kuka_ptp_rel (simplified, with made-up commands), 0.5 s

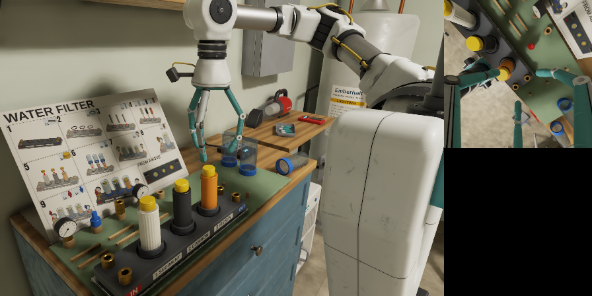R joints 119 35 -96 109 -68 91 -45, 410 -46 181, 0 1 -100, 48 -88 -1, 79, tips 0 -46 200, 40 23 199, -40 23 199. Torso joints 322. Base. Camera -37 363 433, 66 -65 -38, -70 -71 2

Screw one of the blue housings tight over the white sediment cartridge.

PTP_REL {A1 -2.93, A2 13.28, A3 0.42, A4 -1.70, A5 -5.18, A6 4.30, A7 -34.85}
GRIP(79.3)
